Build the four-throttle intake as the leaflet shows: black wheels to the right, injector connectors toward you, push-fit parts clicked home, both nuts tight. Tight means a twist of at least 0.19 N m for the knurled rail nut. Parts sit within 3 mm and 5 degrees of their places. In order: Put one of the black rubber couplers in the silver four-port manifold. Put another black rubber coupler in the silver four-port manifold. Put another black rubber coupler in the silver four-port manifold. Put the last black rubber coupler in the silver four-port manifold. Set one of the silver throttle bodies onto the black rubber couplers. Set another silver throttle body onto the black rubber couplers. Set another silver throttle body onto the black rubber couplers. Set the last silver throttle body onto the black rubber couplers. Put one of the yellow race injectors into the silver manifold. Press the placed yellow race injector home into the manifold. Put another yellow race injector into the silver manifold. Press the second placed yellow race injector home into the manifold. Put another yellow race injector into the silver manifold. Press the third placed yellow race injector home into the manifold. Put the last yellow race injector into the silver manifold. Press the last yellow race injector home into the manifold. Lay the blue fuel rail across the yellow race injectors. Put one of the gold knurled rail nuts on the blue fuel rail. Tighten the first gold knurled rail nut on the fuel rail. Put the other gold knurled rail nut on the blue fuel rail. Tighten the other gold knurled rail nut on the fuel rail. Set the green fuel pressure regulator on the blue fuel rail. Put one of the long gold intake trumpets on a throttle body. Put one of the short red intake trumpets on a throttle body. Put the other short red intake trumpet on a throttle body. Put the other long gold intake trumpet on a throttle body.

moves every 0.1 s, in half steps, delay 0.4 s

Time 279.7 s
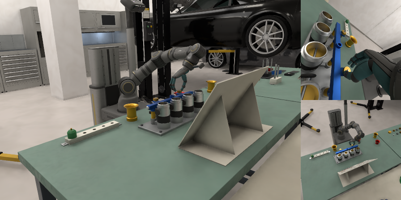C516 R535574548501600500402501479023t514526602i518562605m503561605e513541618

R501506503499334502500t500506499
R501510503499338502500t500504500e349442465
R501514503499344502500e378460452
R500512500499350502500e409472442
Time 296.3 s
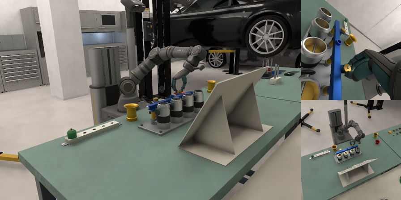C516 R536576550499600500401499486013t510527604i517554605m504550604e510537614

R500498488499496497500t500499500i500501500m500501500
Rt500499500
Rt501499500i500502500m500502500
Rt503499500i500502500m500503500
Rt503497500i500504500m500504500
R500498496t505492500i500506500m500510501
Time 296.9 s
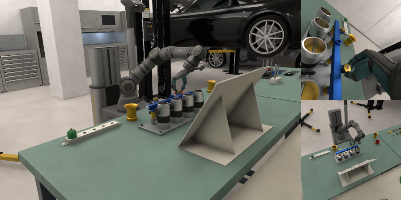C516 R536576550499600500401499487014t509526604i517555605m504550603e510537614

Rt505492500i501504500m500511501
Rt504495500m500508501
Rt501499501m500503501
hold
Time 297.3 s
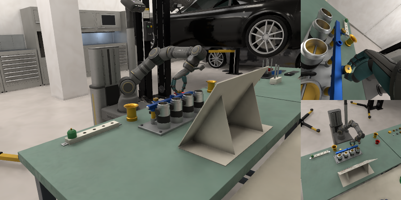C516 R536576549499600499401499486021t508522604i517558605m503553604e510537614

Rm500499500
Rt500501500
hold
hold
R500498493501458498500
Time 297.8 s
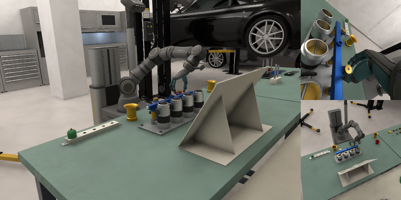C516 R536576549500600499401500485033t513516605i518562605m503563605e510537614

R502498489501416498500e447452548
R501498491501382498500e412430560
R500498496500368500500e385420551
R499498497497362501500
R500498500497362501500
R502504501499374502500
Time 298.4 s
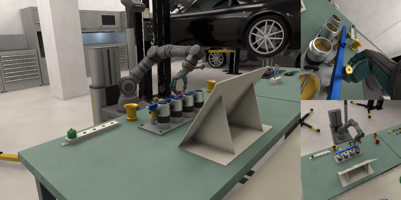C516 R536576548501600500408501462033t513517605i518562605m503562605e507534617

R503512502501388503500e386462484
R503514499501400503500e425484509
R502510501499394502500e443494529
R500502500500382500500e441494521
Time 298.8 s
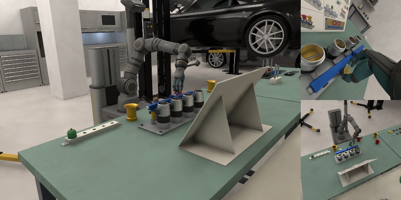C516 R536574548502600499457500410033t513517605i518562605m503562605e487521624

R498498499498370499500
R498496496498370499500
R499496495497402498500
R499498495497442498500
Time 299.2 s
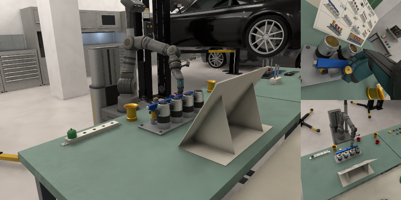C516 R536576548500600501514501401033t513517605i518562605m503562605e472517623

R500498496
hold
hold
hold
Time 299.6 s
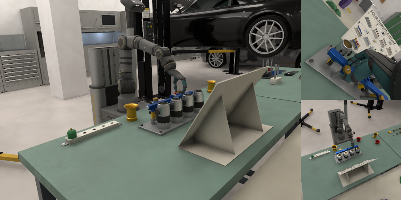C516 R536576549500600501567501425033t513517605i518562605m503562605e463515622

hold
hold
hold
hold
hold
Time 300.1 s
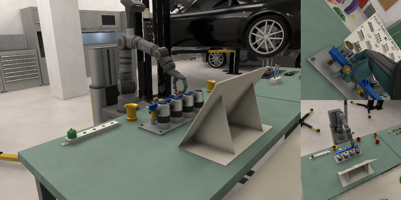C516 R536576548501600500574499433033t513517605i518562605m503562605e462515621

hold
R499500502t500502500i500498500m500499500
R499500506502502501500t500505500i500495500m500495500
R499500506502504501500t500505500i500495500
R500500504502504501500t500505500i500495500m500495500
R500502500502506501500t500505500i500495500m500495500
R500500500500514500500t500505500i500495500m500495500
R501500498500546500500t500502500i500499500m500495500
R501500498500578500500t500499499m500495500
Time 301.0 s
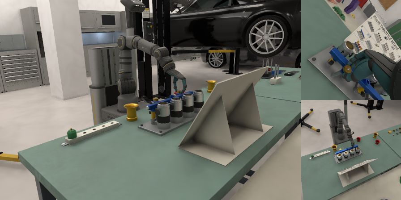C516 R536576549500600500574500432025t513521605i518557605m503558605e462515621

R501500498500596500500t501509497i500492498m500498499
R501500498500596500500t502519494i499486496m500495498e542506511
R499500497497592501500t503526491i499482494m500492496
R498500496499588502500i499484494
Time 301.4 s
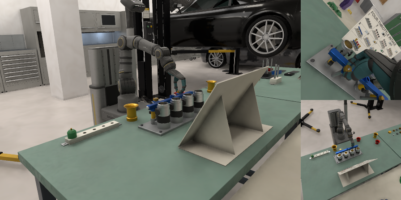C516 R536576549500600501564501423020t512523605i518556606m503554606e463516622

R496500495499584502500m501490495e532498456
R493496496498582499500t506522491m501489495e542504471
R495496497498570499500t508523492e552510494
R495498497498554499500t510523492
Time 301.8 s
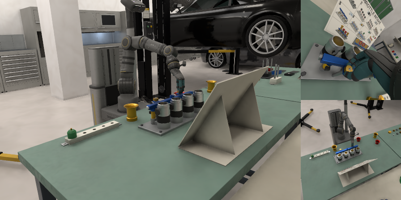C516 R536576550500600501519501402016t511526604i518552605m503555606e468516624

R493498496500540500500
R492498498502534501500t513523491i497488495
R492498498502532501500
R498498499500496500500t515523491m500488495
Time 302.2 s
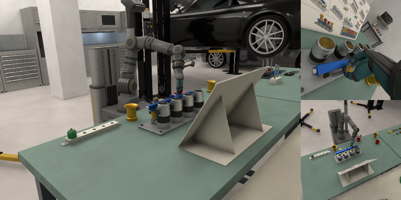C516 R537576549500600500478500403015t506526604i520551605m504556605e475517620

hold
R496498500t516524490
R496498500500494500500
hold
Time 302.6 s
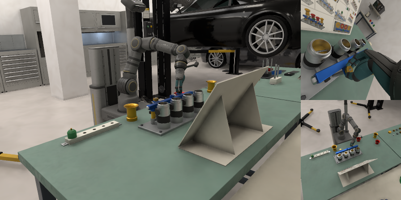C516 R537576549500600500461500408015t506526604i519550605m504556605e482519622

Rt507516495i499492497m501491497
Rt492496502i500499500m500498500
R495496504t489482506i501503501m500503501
R495496504t489481506i501504501
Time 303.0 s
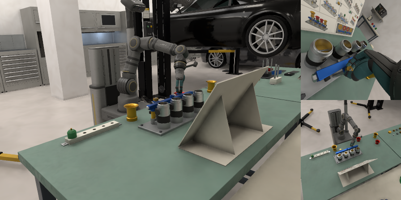C516 R537576549501600500468500405011t517529603i518550604m503556605e480518622

Rt489481505i501504500m500504500
Rt489481505i500504500m500504500
Rt487475504i500507500m500507499
Rt486476503i499507501m500504500
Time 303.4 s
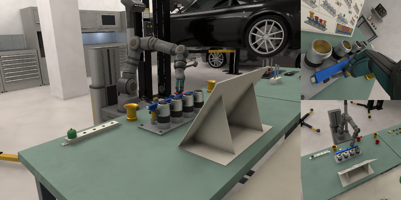C516 R537576548501600499468500405000t522540599i519550605m503555606e480518622

Rt490484500i499506500
Rt499497500m501499500
Rt504504500
R498486499
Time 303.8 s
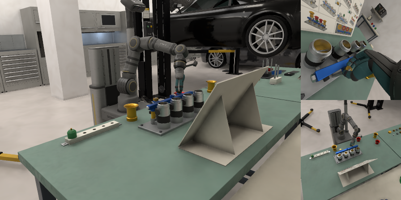C516 R537575549501600500468500405025t514521604i519556605m503561605e480518622

R498468499t503502500i500502500m500501500
R492456493t501495500i500508500m500507500
R482454487t501492500i500509500m500509500
R461462472500502500500
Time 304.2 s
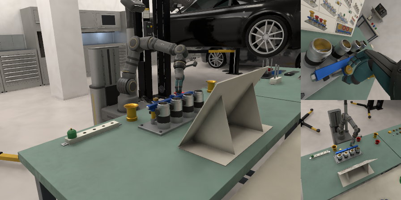C516 R537575549501600500468500405034t510515604i518561605m503561605e480518622

R437474456500504500500
R413486440
R394496428502506501500
R382498421502506501500
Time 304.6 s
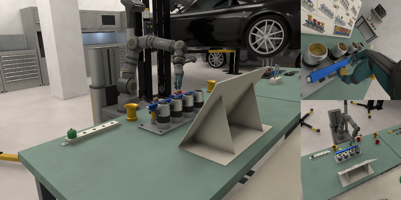C516 R535569548501600500468500405044t512511604i518568605m503568605e478518621

R375500417500508500500
R374500415499508502500
R374500415499510502500
R373500416499510502500
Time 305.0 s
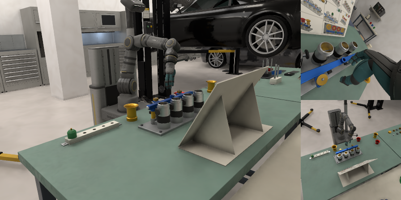C516 R522567539501600500466500406049t513509604i518570605m503570605e473516620

R373502416499510502500
R375504417500510500500
R376508416500510500500
R376512416499510502500
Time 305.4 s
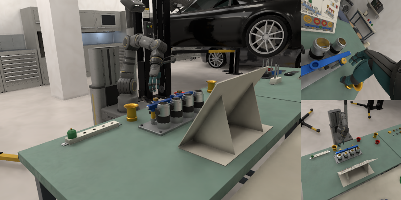C516 R502567526501600500462501408049t513509604i518570605m503570605e471516620

R375516417499510502500
R375520417499510502500
R376524418499510502500
R376528418500510500500
